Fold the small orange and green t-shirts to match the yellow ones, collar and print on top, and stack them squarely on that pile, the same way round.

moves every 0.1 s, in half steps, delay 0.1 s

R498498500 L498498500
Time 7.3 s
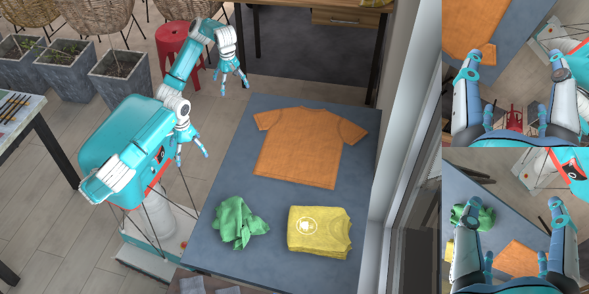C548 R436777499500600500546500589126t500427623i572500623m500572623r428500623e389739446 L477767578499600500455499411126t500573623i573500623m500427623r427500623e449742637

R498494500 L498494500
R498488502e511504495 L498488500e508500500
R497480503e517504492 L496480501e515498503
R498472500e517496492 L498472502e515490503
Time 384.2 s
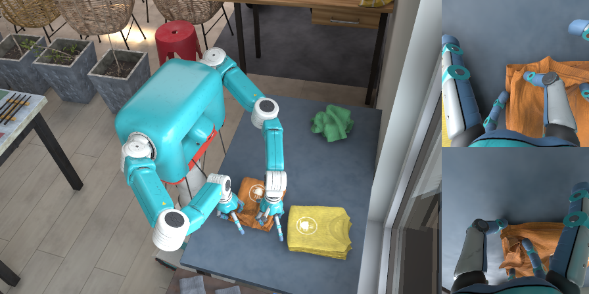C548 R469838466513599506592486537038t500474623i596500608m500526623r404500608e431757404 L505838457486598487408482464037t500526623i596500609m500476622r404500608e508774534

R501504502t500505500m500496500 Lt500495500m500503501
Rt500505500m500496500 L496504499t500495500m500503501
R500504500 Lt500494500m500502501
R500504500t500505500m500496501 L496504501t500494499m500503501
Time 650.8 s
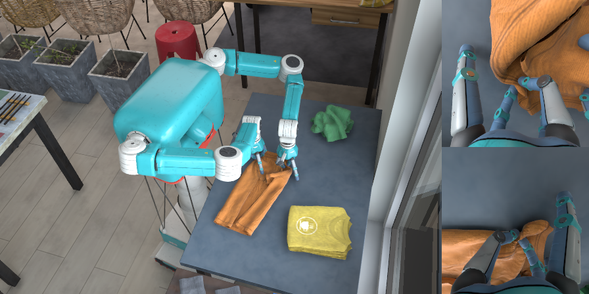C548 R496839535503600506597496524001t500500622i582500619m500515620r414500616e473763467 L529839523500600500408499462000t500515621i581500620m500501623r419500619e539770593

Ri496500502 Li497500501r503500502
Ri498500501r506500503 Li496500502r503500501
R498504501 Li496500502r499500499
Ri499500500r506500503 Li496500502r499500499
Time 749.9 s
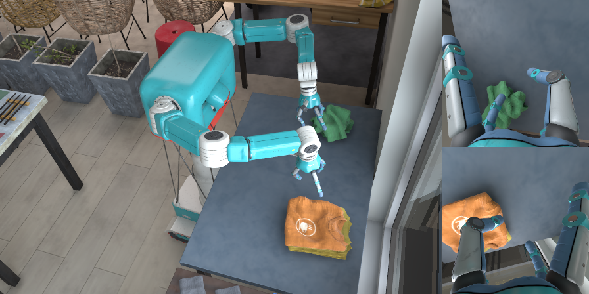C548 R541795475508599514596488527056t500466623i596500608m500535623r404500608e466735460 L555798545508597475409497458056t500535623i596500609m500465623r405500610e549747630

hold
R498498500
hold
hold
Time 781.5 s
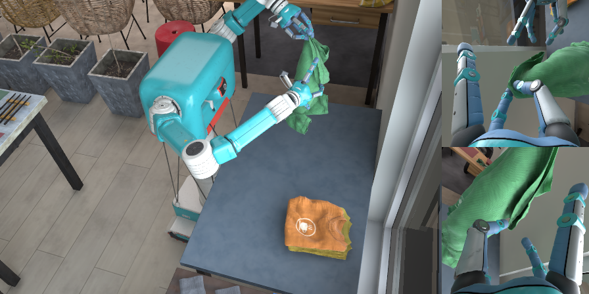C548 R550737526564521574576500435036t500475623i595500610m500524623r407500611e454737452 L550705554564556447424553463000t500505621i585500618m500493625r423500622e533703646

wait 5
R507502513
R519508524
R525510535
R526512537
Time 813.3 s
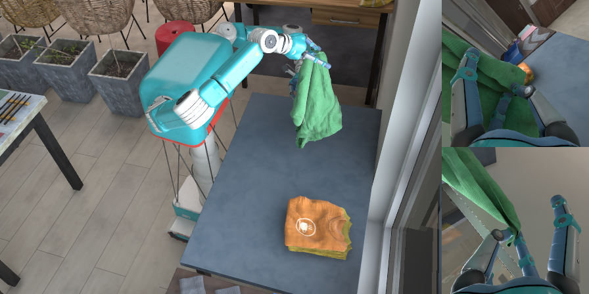C548 R551704529579550535551414507000t500494625i575500622m500504627r417500619e454703472 L540769540475521405403500525000t500498622i576500622m500490626r424500622e547776660

hold
hold
hold
hold
hold
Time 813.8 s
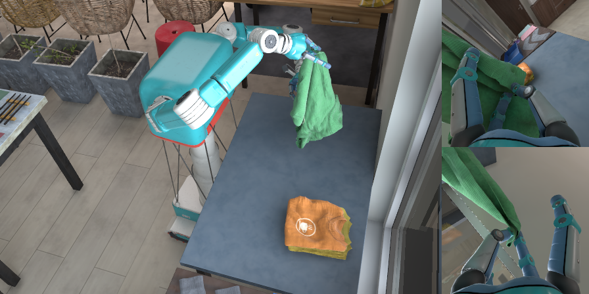C548 R551704529579550535551414507000t500494625i575500622m500504627r417500619e454703472 L540769540475521405403500525000t500498622i576500622m500490626r424500622e547776660

hold
hold
hold
hold
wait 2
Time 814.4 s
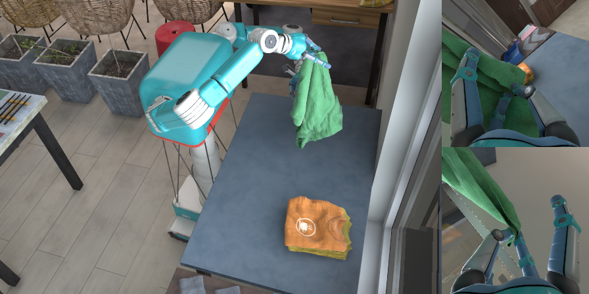C548 R551704529579550535551414507000t500494625i575500622m500504627r417500619e454703472 L540769540475521405403500525000t500498622i576500622m500490626r424500622e547776660

hold
hold
hold
hold
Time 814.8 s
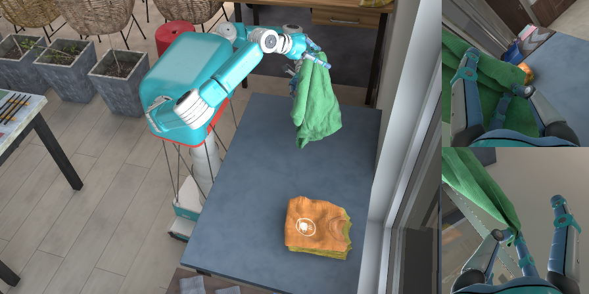C548 R551704529579550535551414507000t500494625i575500622m500504627r417500619e454703472 L540769540475521405403500525000t500498622i576500622m500490626r424500622e547776660

hold
hold
hold
hold
hold
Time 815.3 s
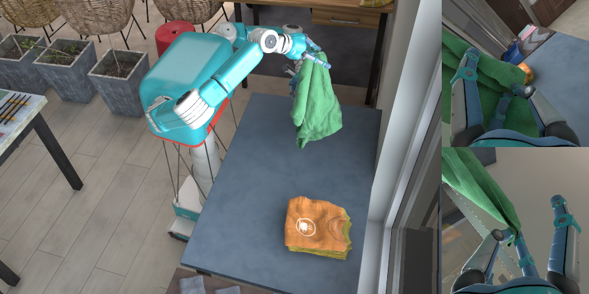C548 R551704529579550535551414507000t500494625i575500622m500504627r417500619e454703472 L540769540475521405403500525000t500498622i576500622m500490626r424500622e547776660

hold
hold
hold
hold
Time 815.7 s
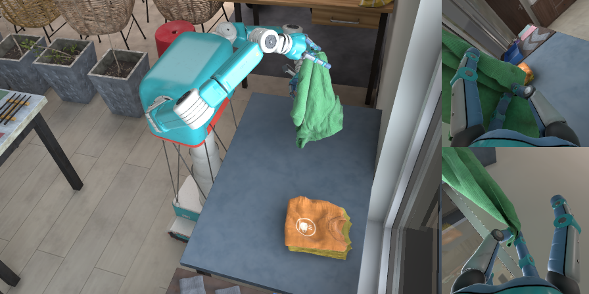C548 R551704529579550535551414507000t500494625i575500622m500504627r417500619e454703472 L540769540475521405403500525000t500498622i576500622m500489626r424500622e547776660

hold
hold
hold
hold
hold
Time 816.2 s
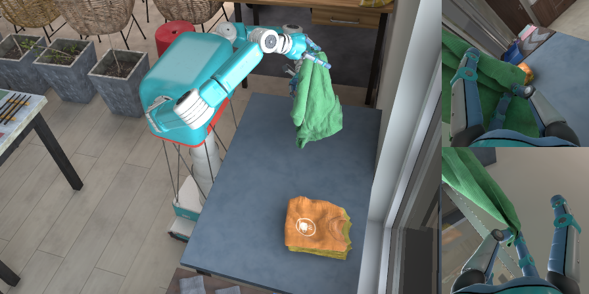C548 R551704529579550535551414507000t500494625i575500622m500504627r417500619e454703472 L540769540475521405403500525000t500498622i576500622m500489626r424500622e547776660

hold
hold
hold
hold
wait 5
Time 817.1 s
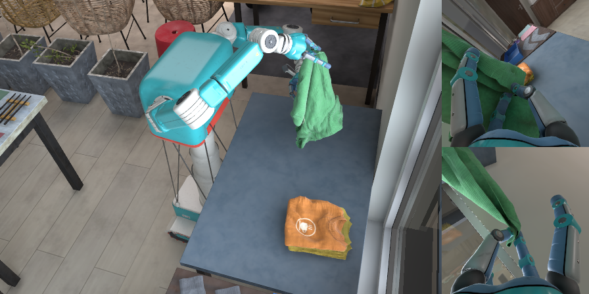C548 R551704529579550535551414507000t500494625i575500622m500504627r417500619e454703472 L540769540475521405403500525000t500498622i576500622m500489626r424500622e547776660

hold
hold
hold
hold
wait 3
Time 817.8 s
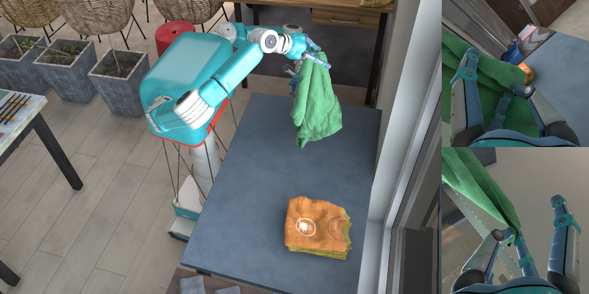C548 R551704529579550535551414507000t500494625i575500622m500504627r417500619e454703472 L540769540475521405403500525000t500498622i576500622m500489626r424500622e547776660

hold
hold
hold
hold
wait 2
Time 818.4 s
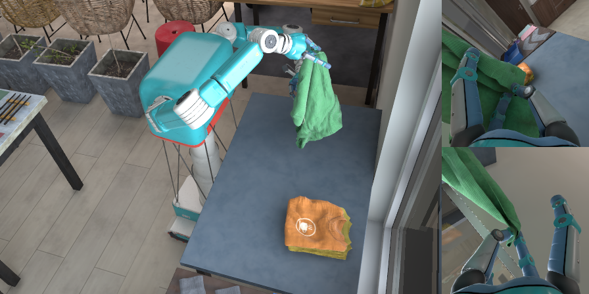C548 R551704529579550535551414507000t500494625i575500622m500504627r417500619e454703472 L540769540475521405403500525000t500498622i576500622m500489626r424500622e547776660

hold
hold
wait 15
R501498506500498498500 L494496510501500504500
R502500510 L490494517504500507500
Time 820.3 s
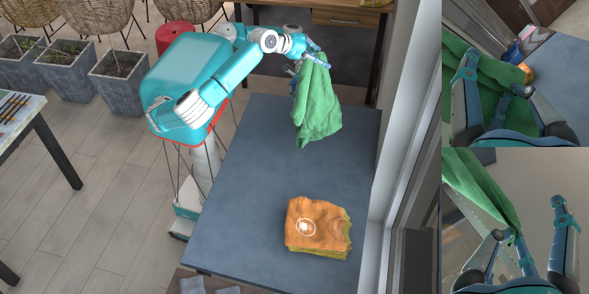C548 R551704529579550535551414507000t500494625i575500622m500504627r417500619e454703472 L540769540475521405403500525000t500498622i576500622m500489626r424500622e547776660

R506502515500496498500 L488494526507498511500
R508502516497496497500 L484494533510498514500
R514502521497494495500 L480492542511498520500
R515504527499492494500 L477488549514498523500
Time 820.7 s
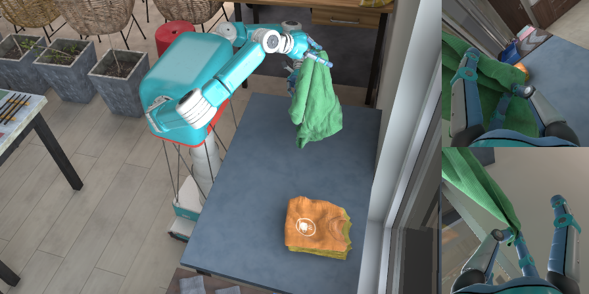C548 R553705532579549536549414509000t500494625i575500622m500504627r417500619e456703473 L538768545475523406403491524000t500498622i576500622m500489626r424500622e546773665

R518508530499492494500e518502514 L476484553517498525500
R519508532497492495500 L476482558518498529500
R520508536497492495500 L476480560518496529500
R522510538498492492500 L476480560518494529500
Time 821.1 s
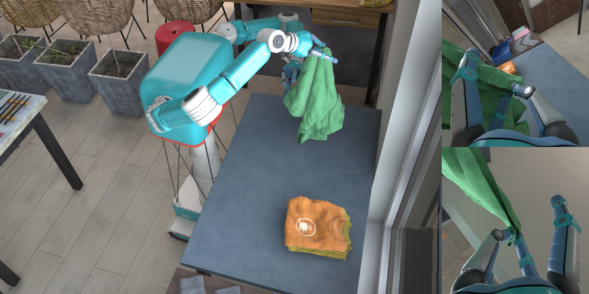C548 R557707538579547540545412513000t500494625i575500622m500504627r417500619e460704476 L533766556472529409407470520000t500498622i576500622m500489626r424500622e544767675

R524512537498490492500 L477476557518494529500
R522512538498490492500 L477472557518492529500
R523512540500490492500 L478468559518492529500t500473474
R523512540500490492500 L480464559518492529500
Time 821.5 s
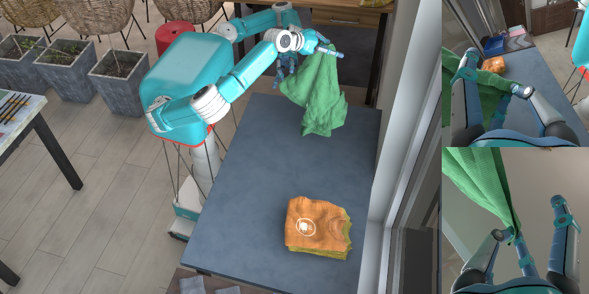C548 R563710546578544544540410518000t500494625i575500622m500504627r417500619e466707480 L529761569470534411414449509000t500496621i576500622m500489626r424500622e539760686

R524512539498492492500 L481462556519492526500
R525514541498492492500e526510528 L481458554519492526500
R523514544498490492500e526512530 L485456553517490527500
R524514545500490492500 L487456555518490529500e453450541
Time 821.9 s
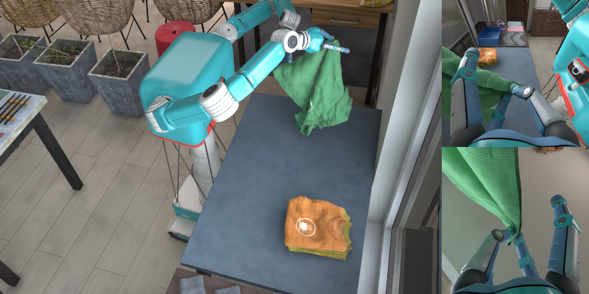C548 R568713555578539549533408521000t500494625i575500622m500504627r417500619e472710485 L525753581468540414427432496000t500495621i576500622m500489626r424500622e531750696

R524514545500490492500 L489458554518492529500t500474475
R524514545498490492500 L493456553519492526500
R524514547498490492500 L497456552519490524500
R524514552500490492500 L497454552520488524500
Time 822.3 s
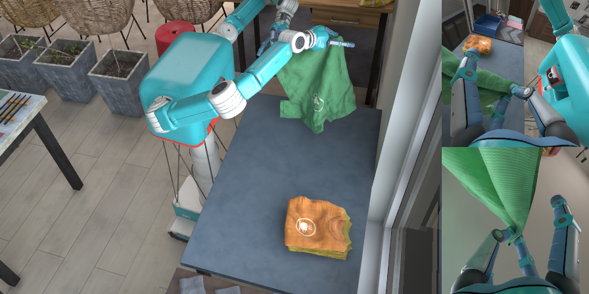C548 R574717564576536555527407524000t500494625i575500622m500504627r417500619e479714492 L522744593466544417443420481000t500495621i576500622m500489626r424500622e521740704

R522514552500488492500 L497452552520488524500
R524516552500488492500 L501450551520488524500
R523516550500490492500 L502452547520488522500
R520514546500490492500 L501456543519490520500
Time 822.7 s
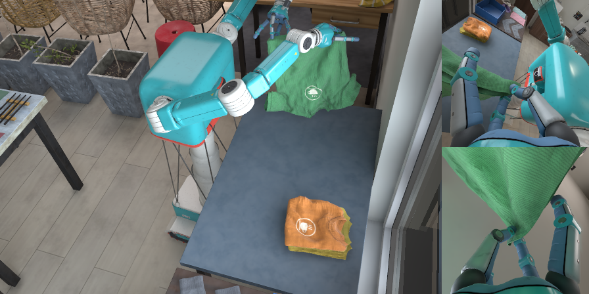C548 R579721576573532561519406527000t500494625i575500622m500504627r417500619e485721501 L522734605465550421460415464000t500495621i576500622m500489626r424500622e512732708

R517510541500492494500 L501462537517492516500
R515508533500494494500 L504468530514494513500
R511506526 L504474522509494510500
R506504517500496498500 L502482514506496507500
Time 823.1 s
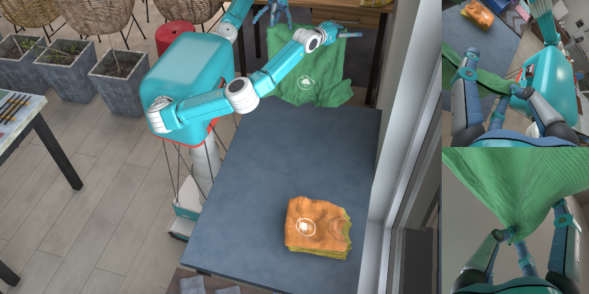C548 R584724585570528565513405528000t500494625i575500622m500504627r417500619e489727510 L523727613464555425474416452000t500495620i576500622m500489626r424500622e510730709

R501498510 L498490509503498503500
hold
hold
hold
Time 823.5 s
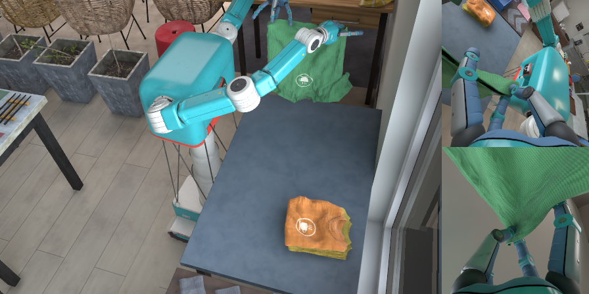C548 R585724587569528566512405528000t500494625i575500622m500504627r417500619e490729513 L523725615463556425478417449000t500494620i576500622m500489626r424500622e510730709

hold
hold
hold
hold
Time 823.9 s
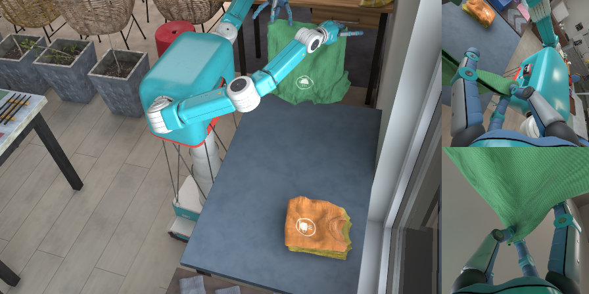C548 R585724587569528566512405528000t500494625i575500622m500504627r417500619e490729513 L523725615463555425478417449000t500494620i576500622m500489626r424500622e510730709

hold
hold
hold
hold
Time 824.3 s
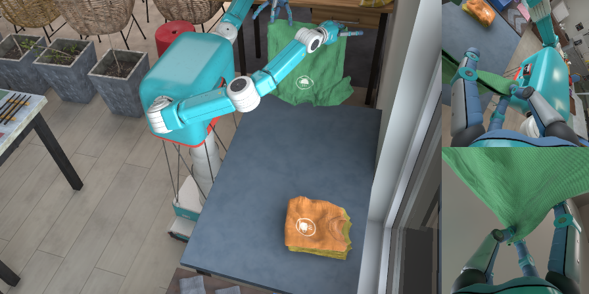C548 R585724587569528566512405528000t500494625i575500622m500504627r417500619e490729513 L523725615463556425478417449000t500494620i576500622m500489626r424500622e510730709

hold
hold
hold
hold
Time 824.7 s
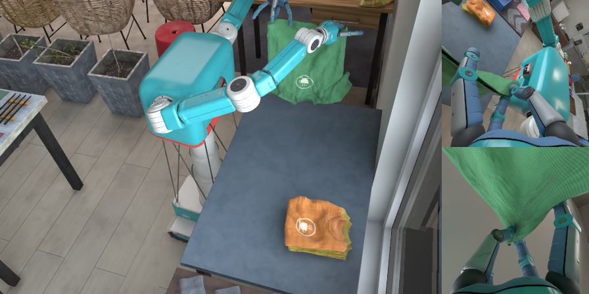C548 R585724587569528566512405528000t500494625i575500622m500504627r417500619e490729513 L523725615463556425478417449000t500494620i576500622m500489626r424500622e510730709

hold
hold
L498496500t500476476
hold
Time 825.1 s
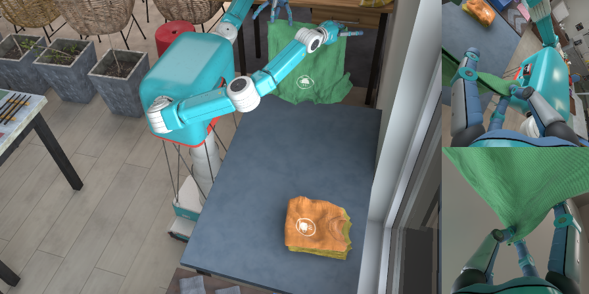C548 R585724587569528566512405528000t500494625i575500622m500504627r417500619e490729513 L523725615463556425478417449000t500494620i576500622m500489626r424500622e510730709

hold
hold
hold
hold
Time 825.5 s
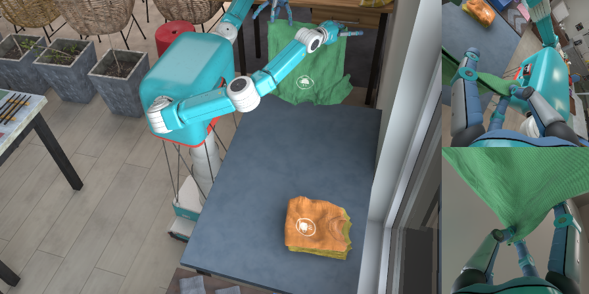C548 R585724587569528566512405528000t500494625i575500622m500504627r417500619e490729513 L523724615463555425478417449000t500494620i576500622m500489626r424500622e510730708

hold
hold
hold
hold
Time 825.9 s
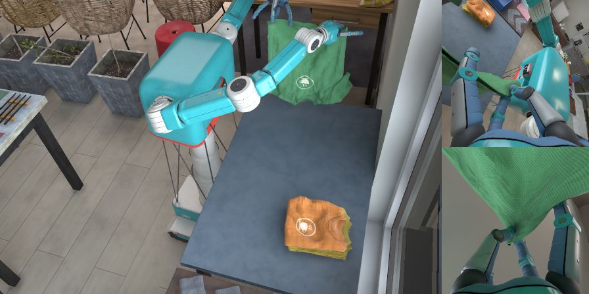C548 R585724587569528566512405528000t500494625i575500622m500504627r417500619e490729513 L523724615463556425478417449000t500494620i576500622m500489626r424500622e510730708

hold
hold
hold
hold
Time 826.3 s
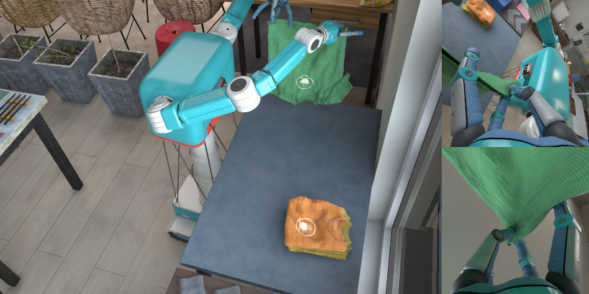C548 R585724587569528566512405528000t500494625i575500622m500504627r417500619e490729513 L523724615463556425478417449000t500493619i576500622m500488626r424500622e510730708

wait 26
Lt500477477
hold
hold
R498504499 L498504499502500501500
R498512499e500498492 L498512499
R497520497 L497520497502502501500
R497524495498500500500 L497524495502502501500
R496530493 L494530491504502501500
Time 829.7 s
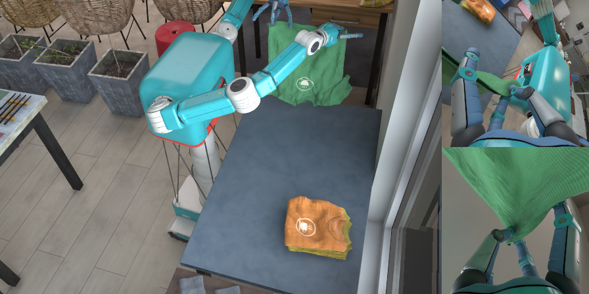C548 R585727587569528566512405528000t500494625i575500622m500504627r417500619e490729511 L523727614462556426478417448000t500493619i576500622m500488626r424500622e510730709

R495534489498500500500 L493534489504502501500
R492538485497500503500 L492538485506502500500
R489540482495500505500 L491540482507500502500
R489544474492500508500 L487544474508502500500
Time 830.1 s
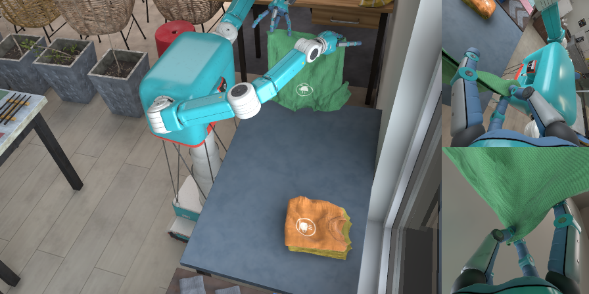C548 R584735584569530566513405530000t500494625i575500622m500504627r417500619e490731507 L522735612461558429478419445000t500493619i576500622m500488626r424500622e511731708

R485544467488500511500 L483546465508502500500
R481546459485500514500 L477546458508502500500
R476546455485500514500 L474546455508502500500
R476546455489498513500e488500460 L476546453510502498500
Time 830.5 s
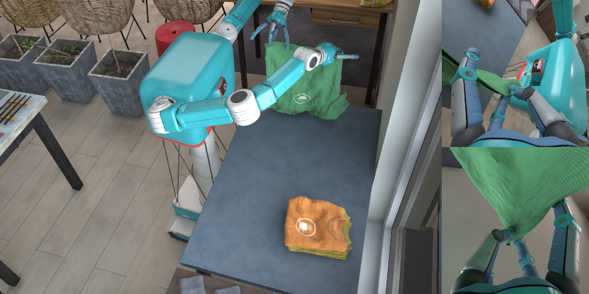C548 R581746577566541563521409537000t500494625i575500622m500504627r417500619e489733500 L519746605459562433478422441000t500493619i576500622m500488626r424500622e519736705

R478546454491498513500e488502462 L476548453509502496500
R480546454491498513500e488510462 L476548455509500496500
R478546454490498511500e488514462 L476546455509500496500
R476544455490498511500 L476544455511500495500
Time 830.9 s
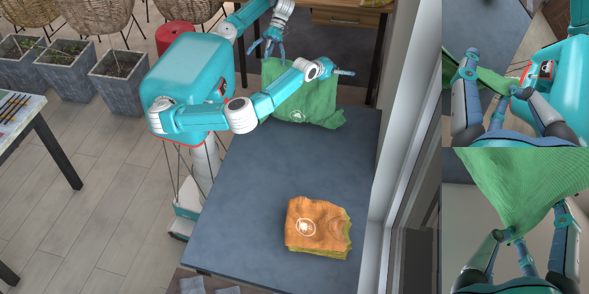C548 R576757567561552560529415544000t500494625i575500622m500504627r417500619e486733491 L514757595460568438476427436000t500493619i576500622m500488626r424500622e530741696

R477546452490500511500 L476546455511502495500
R479544452493500512500 L476546453509502496500
R478546454493498512500 L474546453509500496500
R478546454493498512500 L474546455511500493500
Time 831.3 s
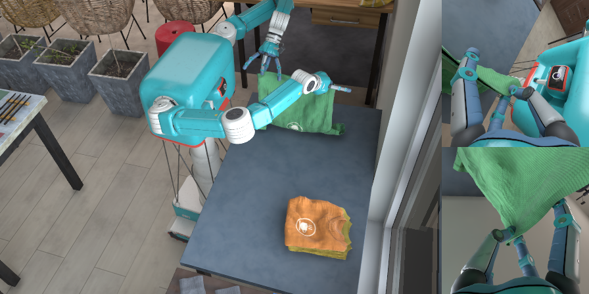C548 R571767557556560557536420549000t500494625i575500622m500504627r417500619e484737483 L510767584462574444473433431000t500493619i576500622m500488626r424500622e540744684

R478546454491498513500 L476544455509500494500
R478544454491498513500 L476544455509500494500
R478546454493498512500 L476546455509500494500
R478544454493498512500e485514475 L476546453509500494500
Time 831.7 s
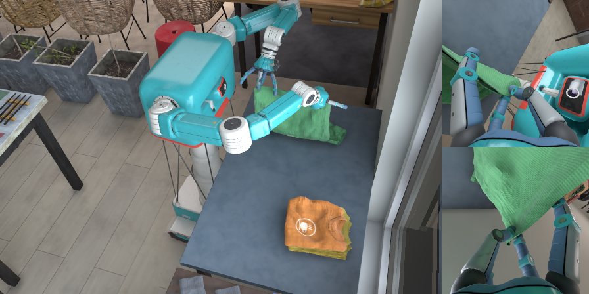C548 R567778547549568554542427554000t500494625i575500622m500504627r417500619e481741477 L505778574465579450471440426000t500493619i576500622m500488626r424500622e547746668

R478546454493498512500e486508479 L476546453509500494500
R478544454492496508500e486514477 L476546455507500494500e512508427
R478548454491496506500 L477546456505500497500
R479544452491494506500 L476544455503500497500
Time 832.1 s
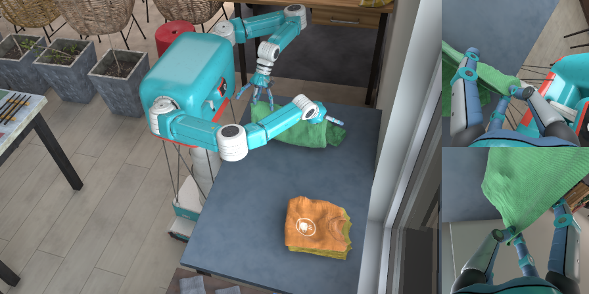C548 R562789536542575551547434559000t500494625i575500622m500504627r417500619e478744472 L500789564468583455468446422000t500493619i576500622m500488626r424500622e550749651

R478546454491494506500 L476546455503500497500
R480544454493494506500 L476546455503498497500
R478546454493494506500 L476546453503498497500
R477546452491496506500 L476546453503500497500
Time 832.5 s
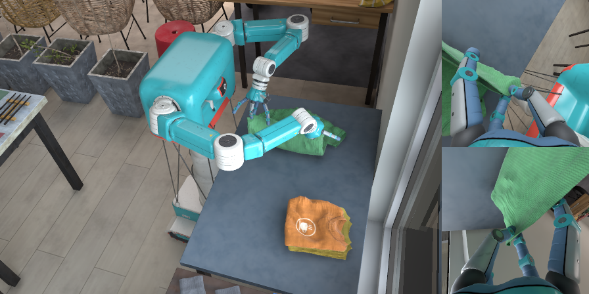C548 R558799526537579548547439564000t500494625i575500622m500504627r417500619e474749467 L496799554470585457467449421000t500493619i576500622m500488626r424500622e551753637

R478544454491496506500e485516483 L476546455503500497500
R478544454493494506500e483514484 L476546455503500497500
R477546452493494506500 L476544455503500497500
R477544452491494506500 L476544453503500495500
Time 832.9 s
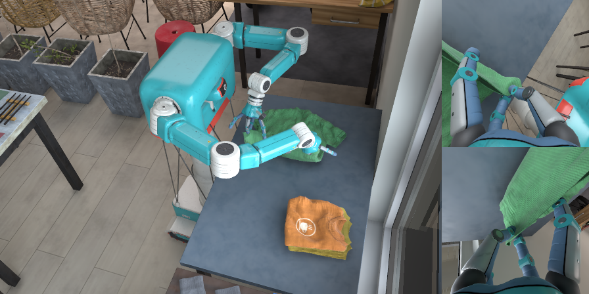C548 R553810516531584545547445569000t500494625i575500622m500504627r417500619e471753463 L491810544472587460466452419000t500493619i576500622m500488626r424500622e548760623

R478546454491494506500 L476546453503500495500
R480542455493492504500 L478542454505500497500
R478540456492490502500 L477540456507500496500
R481536459492490502500 L477536460507500496500
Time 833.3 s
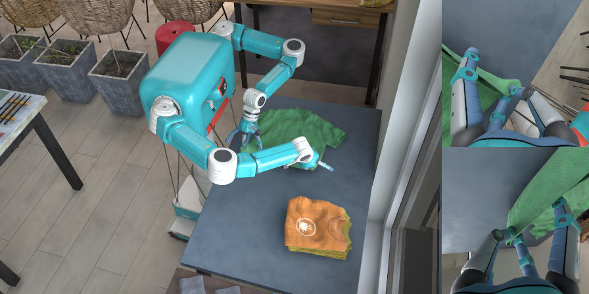C548 R548820505526587542545451574000t500494625i575500622m500504627r417500619e468758460 L486821533474589463465455418000t500493619i576500622m500488626r424500622e542765610

R482532463492490502500 L480532464505500497500
R486528469492492502500 L483528467503500497500
R487524472494492501500m500451448e500504498 L484524471503500497500
R488520476496494501500e500504498 L488520476503500497500
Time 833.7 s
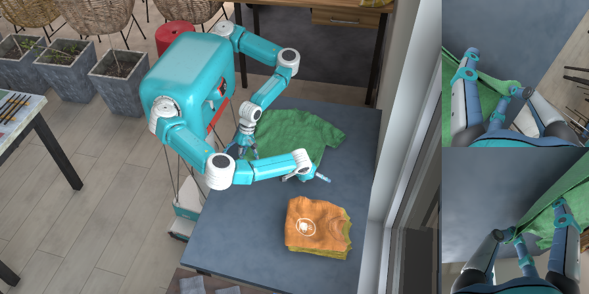C548 R545828497521590539541456580000t500495624i575500622m500503626r417500619e466761458 L482828525476591467464460416000t500493619i576500622m500488626r424500622e536768601

R491514480496496501500 L489516480503500497500
R492512485496496501500 L490512484
R493508489 L493508489502500500500
R495504495498498500500 L497504495
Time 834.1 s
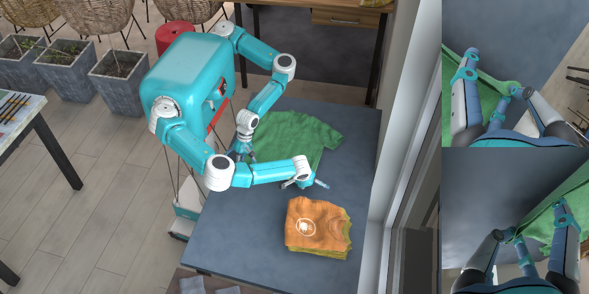C548 R543832492519591537538459583000t500495624i575500622m500503627r417500619e465762458 L480833520478593470463463415000t500493619i576500622m500488626r424500622e532770595

L498500499
hold
hold
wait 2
E499508
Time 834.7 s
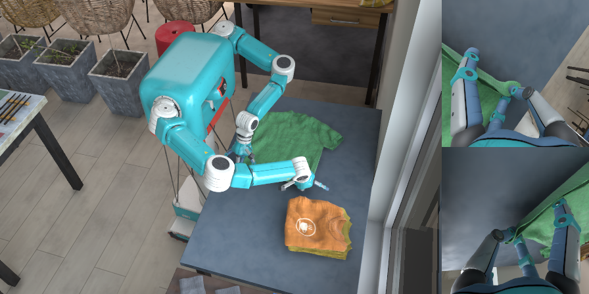C548 R542833492519591536537459583000t500495624i575500622m500503627r417500619e465763458 L480834520477593470463463415000t500493619i576500622m500488626r424500622e531771594

E497530
E493563
E490596
E487620
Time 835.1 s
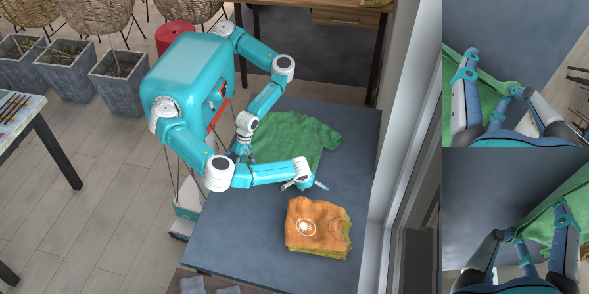C548 R542833492519591536537459583000t500495624i575500622m500503627r417500619e465763458 L480833520477593470463463415000t500493619i576500622m500488626r424500622e531771595

E487629
E488620
E490596
E493561
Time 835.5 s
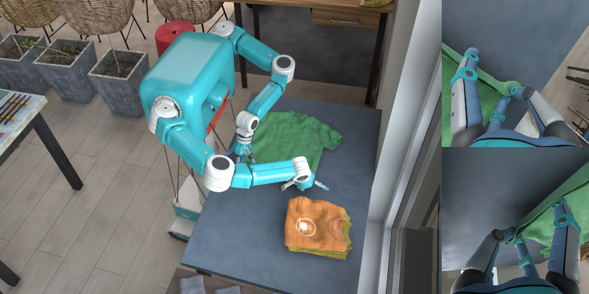C548 R542833492519591536537459583000t500495624i575500622m500503627r417500619e465763458 L480833520477593470463463415000t500493619i576500622m500488626r424500622e531771595

hold
hold
hold
hold
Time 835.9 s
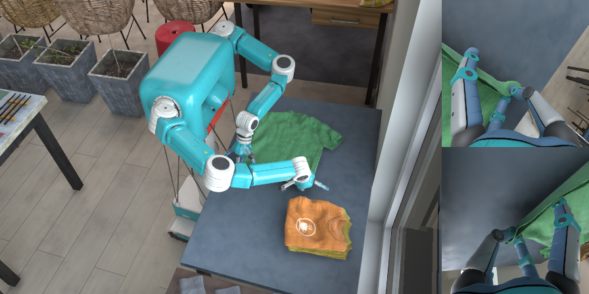C548 R542833492519591536537459583000t500495624i575500622m500503627r417500619e465763458 L480833520477593470463463415000t500493619i576500622m500488626r424500622e531771595

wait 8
R498498501498500501500t500530474i502500499m500455455r497500498 L498498501t500481482i501500499m500543459r498500499
R498500501496500501500t500513488i510500495m500473477r496500497 L498500501t500498495i509500495m500526479r491500495
R498502501492500503500t500491498i513500493m500498492r491500494 L497502499501500497500t500521503i514500492m500500494r487500493
R497502499491500505500t500484499i516500490m500520498 L497502499t500528504i516500490m500489497r484500490
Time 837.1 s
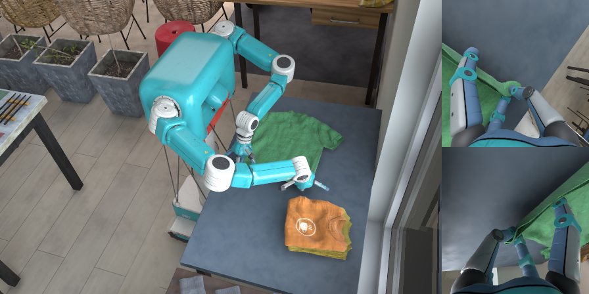C548 R542834492518592535538460584000t500495624i578500621m500503626r416500618e465763458 L480834520477593470463463415000t500494619i578500621m500488626r422500620e531771595

R496500499487500507500t500482500i513500491m500524496r492500494 L497500497501500497500t500529504i513500491m500486498r487500491
R495500498486498507500t500486500m500524498r495500496 L498500494t500517502m500487501r491500493
R495500498486498507500t500495501i505500496m500511500 L498500494501500497500t500505501i505500496m500494501
R496498495484500508500t500500501m500502502r497500497 L495500493503500497500i502500498m500499501
